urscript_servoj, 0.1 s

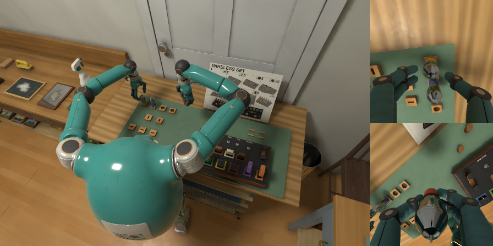R joints 92 64 -61 107 -81 98 26, 444 -189 234, -1 1 -100, -79 -61 0, 23, tips 0 -22 145, 12 18 147, -12 18 146. L joints 95 36 -78 58 -87 84 15, 598 127 117, 0 -1 -100, 90 -44 0, 51, tips 0 35 145, 12 -34 147, -12 -34 147. Torso joints 473. Base. Camera -306 -305 1118, 56 11 -82, 7 -99 -8
servoj([1.5973, 1.1246, -1.0692, 1.8629, -1.4125, 1.7066, 0.4535]) # right
rq_move(208) # right
set_thumb([0.000, -0.022, 0.145]) # right
set_index([0.012, 0.018, 0.147]) # right
set_middle([-0.012, 0.018, 0.146]) # right
servoj([1.6499, 0.6328, -1.3588, 1.0106, -1.5158, 1.4716, 0.2541]) # left
rq_move(151) # left
set_thumb([0.000, 0.035, 0.145]) # left
set_index([0.012, -0.034, 0.147]) # left
set_middle([-0.012, -0.034, 0.147]) # left
set_torso([0.473])
set_base([0.000, 0.000, 0.0000])

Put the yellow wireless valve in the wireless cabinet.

rq_move(239) # right
set_thumb([0.000, -0.010, 0.141]) # right
set_index([0.012, 0.008, 0.144]) # right
set_middle([-0.012, 0.009, 0.143]) # right
servoj([1.6009, 0.6041, -1.3752, 0.9846, -1.5419, 1.4172, 0.2396]) # left
set_index([0.012, -0.035, 0.146]) # left
set_middle([-0.012, -0.035, 0.147]) # left
set_base([0.000, 0.000, 0.0001])
